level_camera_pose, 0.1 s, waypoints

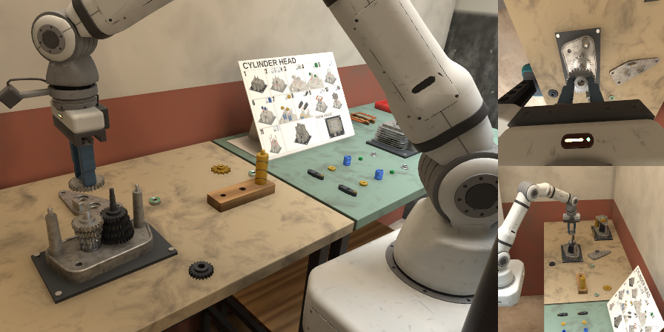R -257 319 620, 1 100 0, -63 1 78, 26. Base. Camera 496, 2 42 91, 100 -6 0
R436580405501600500437501578026 B500500500

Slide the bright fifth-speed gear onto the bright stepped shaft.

R434584405500600500437500578016 B499500500
